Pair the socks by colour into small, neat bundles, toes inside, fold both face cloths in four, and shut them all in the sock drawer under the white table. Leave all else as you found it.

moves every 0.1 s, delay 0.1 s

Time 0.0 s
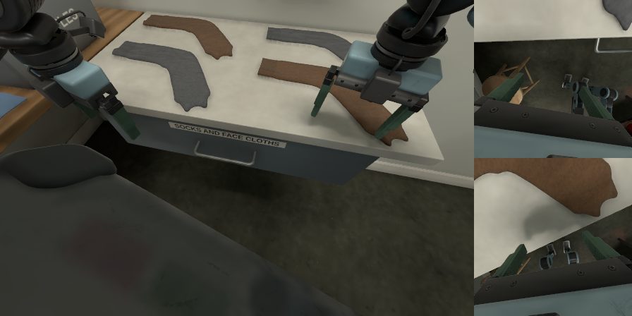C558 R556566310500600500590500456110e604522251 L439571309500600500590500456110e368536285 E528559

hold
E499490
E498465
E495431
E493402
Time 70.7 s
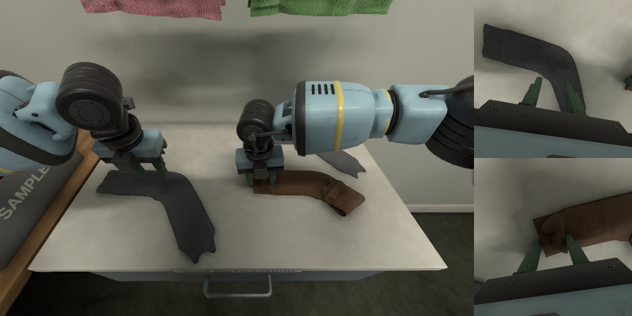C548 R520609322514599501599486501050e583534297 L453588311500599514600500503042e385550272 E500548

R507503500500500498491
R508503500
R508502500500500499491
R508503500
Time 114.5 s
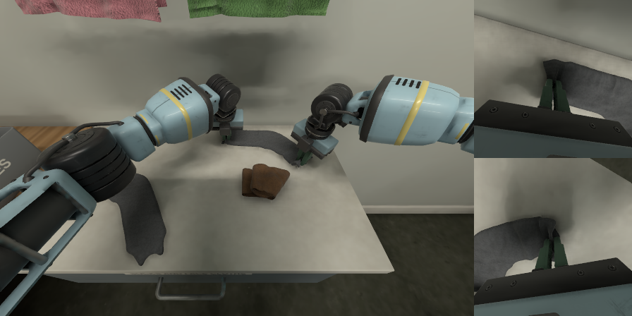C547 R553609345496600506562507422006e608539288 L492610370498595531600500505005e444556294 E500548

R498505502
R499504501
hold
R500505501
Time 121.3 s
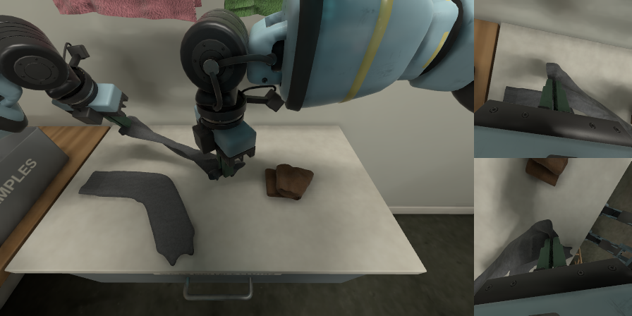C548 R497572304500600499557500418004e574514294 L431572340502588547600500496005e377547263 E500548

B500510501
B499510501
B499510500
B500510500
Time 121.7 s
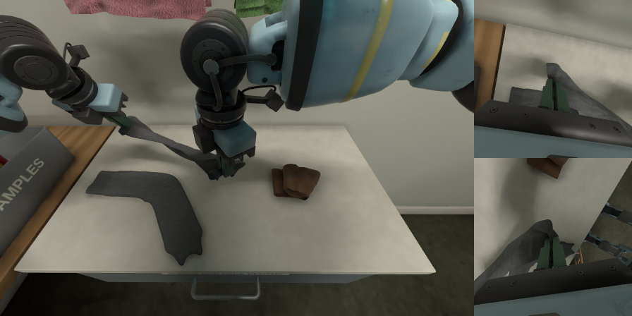C548 R498572304500600499557500418004e574514294 L431572340502588547600500496005e377546263 E500548

B500510500
B500509500
B500508500
B500507500
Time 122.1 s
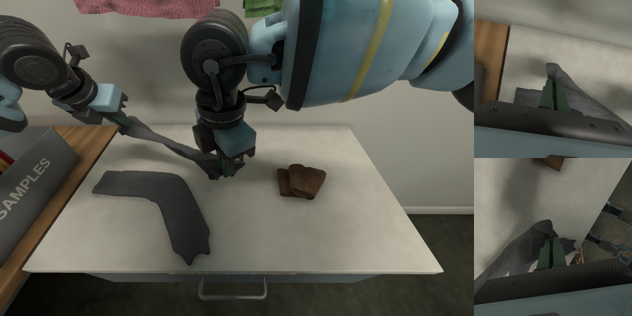C548 R498572304500600499557500418004e574514294 L431572340502588547600500496005e377546263 E500548

B500506500
B500505500
B500505500
B500504500
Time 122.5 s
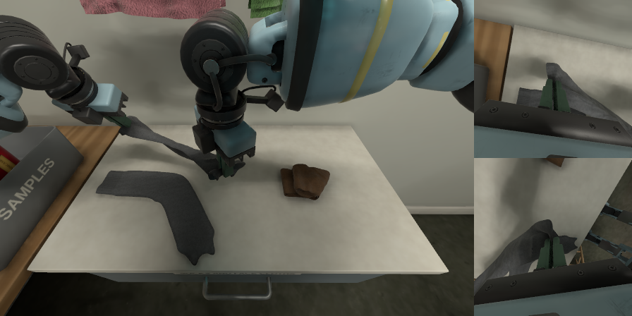C548 R498572304500600499557500418004e574514294 L431572340502588547600500496005e377546263 E500548

hold
B500501501
hold
hold
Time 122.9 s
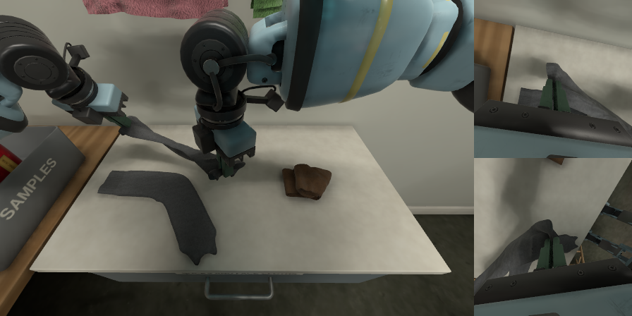C548 R497572304500600499557500418004e573514294 L431572340502588547600500496005e377546263 E500548

B500501500
B500502500
B500503500
B500504500
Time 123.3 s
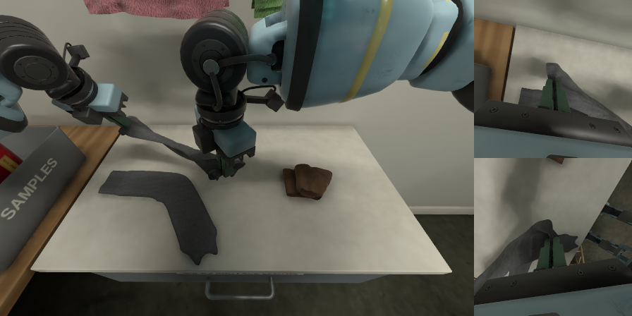C548 R497572304500600499557500418004e573514294 L431572340502588547600500496005e377547263 E500548

B500504500
B500504500
B500505500
B500505500
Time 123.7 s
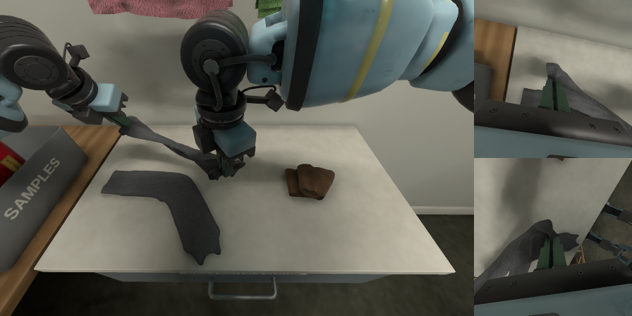C548 R498572304500600499557500418004e574514294 L431572340502588547600500496005e377547263 E500548

B500505500
B500505500
B500505500
B500505500
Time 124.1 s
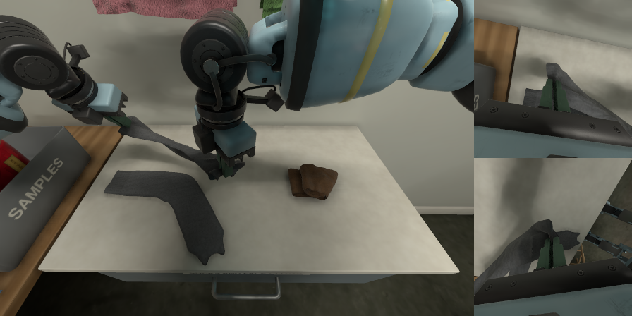C548 R498572304500600499557500418004e574514294 L431572340502588547600500496005e377547263 E500548

B500505500
B500504500
B500503500
B500503500
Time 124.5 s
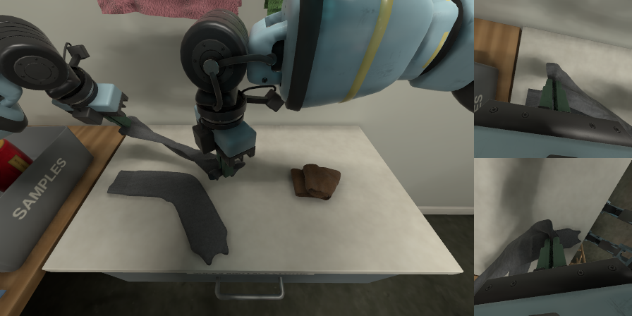C548 R498572304500600499557500418004e574514294 L431572340502588547600500496005e377546263 E500548

B500503500
hold
hold
hold
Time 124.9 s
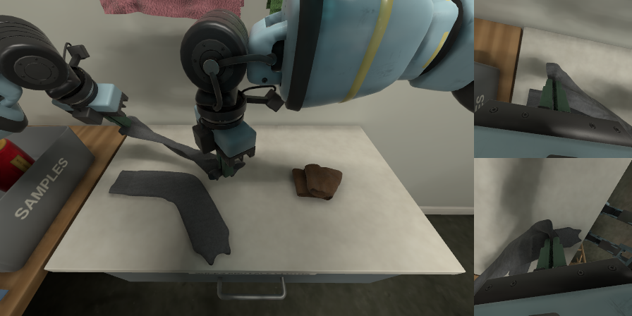C548 R498572304500600499557500418004e574514294 L431572340502588547600500496005e377547263 E500548

hold
hold
hold
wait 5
R500503499 L500503499
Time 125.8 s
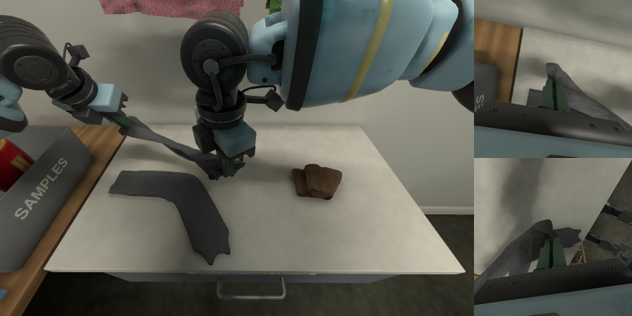C548 R498572304500600499557500418004e573514294 L431572340502588547600500496005e377547263 E500548

R500506498 L500506499
R500510497501500500500 L500510498499500500500
R500513496 L499514496
R500516493501500501500 L499516494499499500500
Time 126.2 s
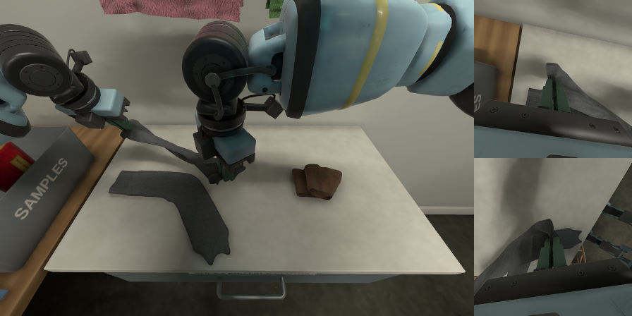C548 R498576303500600500557500418004e573515294 L431576339502589546600500496005e376547263 E500548

R499517491502500501500 L499517492498499500500
R499516490502501501500 L499517491498499501500
R498515489 L498516490498499501500
R496513488 L496514488496500500500
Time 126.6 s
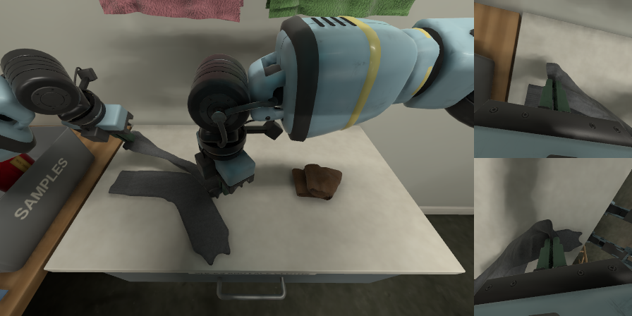C548 R497583300498600503556503417004e574518295 L431583336501590544600500497005e375550261 E500548

R493513486 L493512486495500500500
R491512485 L491512486496500500500
R491512486 L491513486496500500500
R492513487 L491513487496500500500
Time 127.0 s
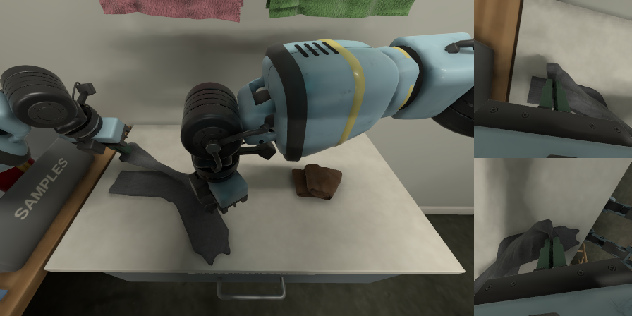C548 R494588294499600503556503417004e571520296 L428588330501592538600500497005e373552257 E500548

R493514487 L492514488496500501500
R493515488e491502501 L493515488495500501500
R493516489e490503501 L494515489496500500500
R494516489 L494516489497500500500
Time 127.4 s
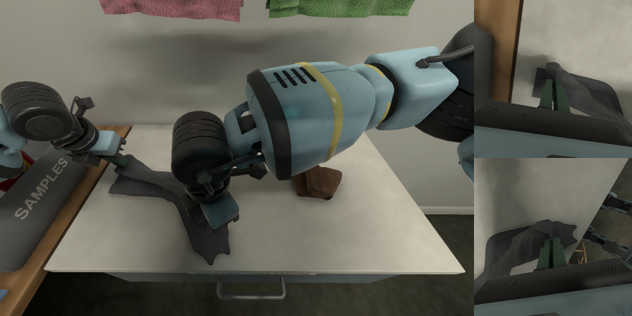C548 R491595288498600503556503417004e567522296 L425595324501595532600500497005e370553253 E500548

R494516489 L494517490497500500500
R495517491 L494518492497500500500
R496518493 L495518493498500500500
R497516495500500501500 L497517495
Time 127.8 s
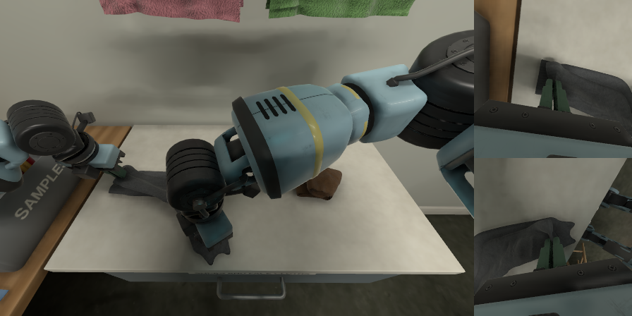C548 R489602284499600503556503417004e562525297 L422602320501596528600500497005e369554249 E500548

R499514497 L499515497
R500511499 L500510500e500500500
R500508500 L500507500
L499503500
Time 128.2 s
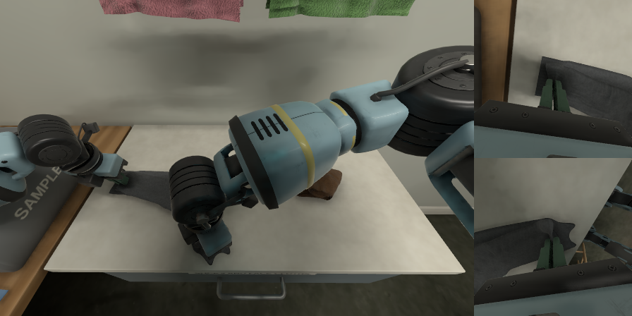C548 R488608283498600503556503418004e561529297 L422608319501596528600500497005e368555248 E500548

hold
hold
R500500500 L500501500
hold
hold
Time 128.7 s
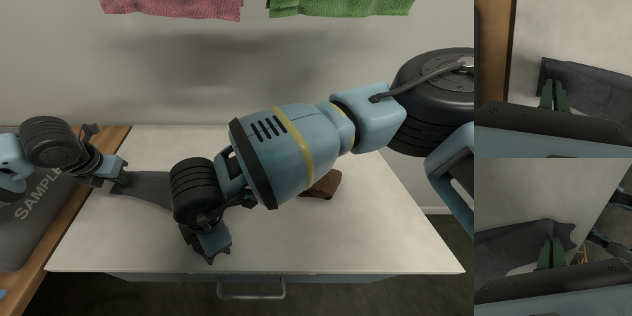C548 R489608283498600503556504417004e561530297 L422608319501596528600500497005e368555248 E500548

hold
R499501503 L504500503
R499501506500500500513 L507501505499500500510
R501501502 L503500504497500499500
R503499497500500500516 L497500501494499497528
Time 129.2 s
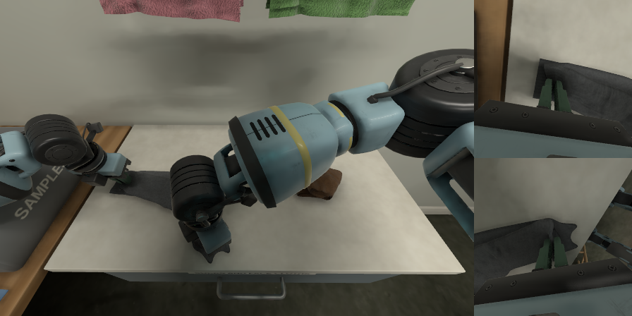C547 R488608284498600503556504417014e561530297 L424608320501596527600499497014e369556249 E500548

R503491497 L492499498491499495500
R503482499 L491499497490500493517
R506476502500497499500 L492499497491500494500
R510474504499495499505 L494499498492500495500
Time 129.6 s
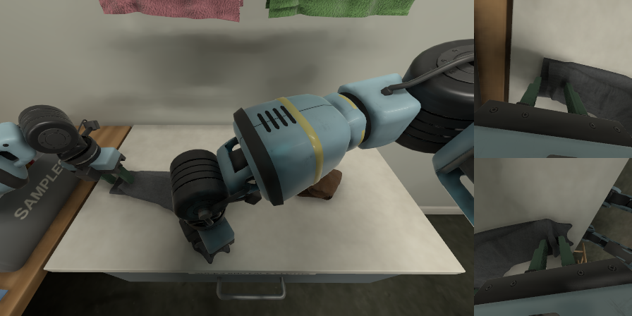C548 R490603283498600503557504418023e562528297 L421608319509598515600491499046e369556250 E500548

R518475508499492499500 L496501499495500497500
R527478513499490498500e531487496 L497502500497500498503
R533481516498490498500e534488494 L498503500
R535485516498490498504 L498503500498500499500
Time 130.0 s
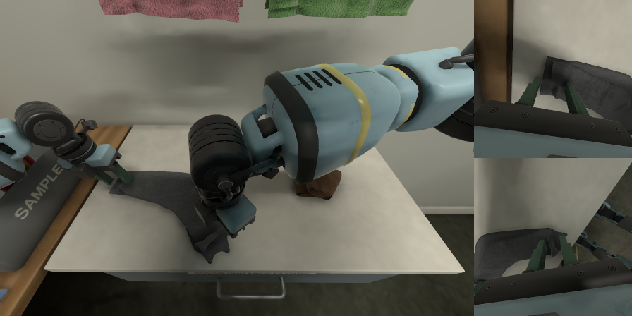C547 R499593287499600502567502426028e571522296 L419608319513599508599487500049e369556250 E500548

R534489513499490499500
R533492510500490499500
R533493509500490500500
R534494509500491500504
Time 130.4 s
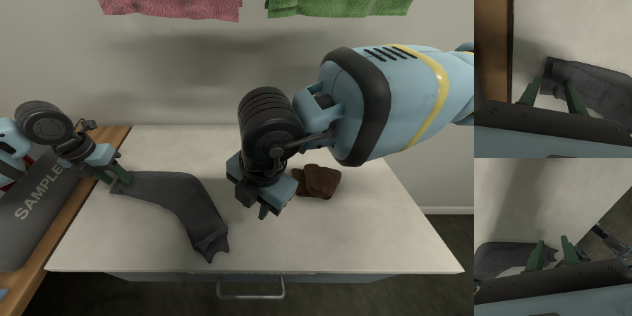C547 R514588293500600500577500437032e587520293 L419608319513599508599487500049e369556251 E500548

R534494508500491499500
R534495508500491499500e533498484
R535496507500491499500
R536497506500491499503
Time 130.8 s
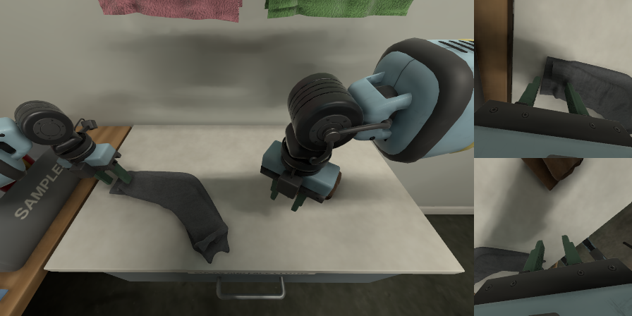C547 R530585296500600500585500448036e603521288 L419608319513599508599487500049e369556251 E500548

R533498504500492499500
R528499504500493500500
R521499503499495500500
R513500502499497499500
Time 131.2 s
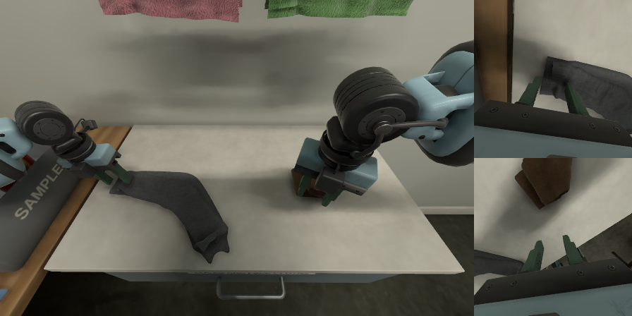C547 R544585298500600501591501458039e617523280 L419608319513599508599487500049e369556251 E500548

R506500501
hold
hold
hold
R498500501500500500500
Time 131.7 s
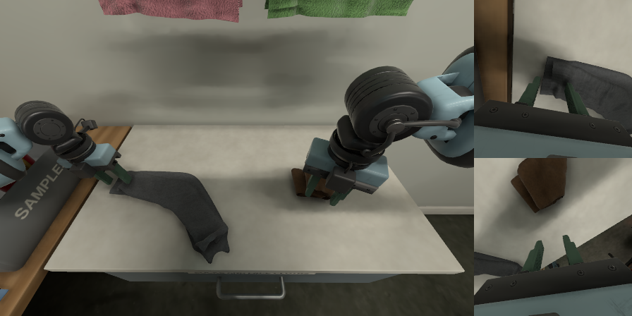C547 R547585298500600500592500460039e620524278 L419608319513599508599487500049e369556251 E500548

hold
R497500502
R496500502
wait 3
E506499
E526495
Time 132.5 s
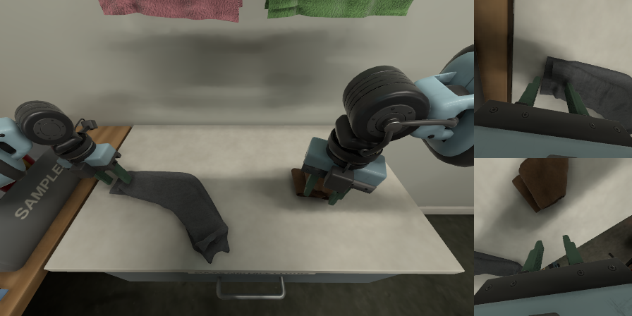C547 R546585298500600500592500460039e619524278 L419608319513599508599487500049e369556251 E500548

E558490
E593484
E620479
E636476
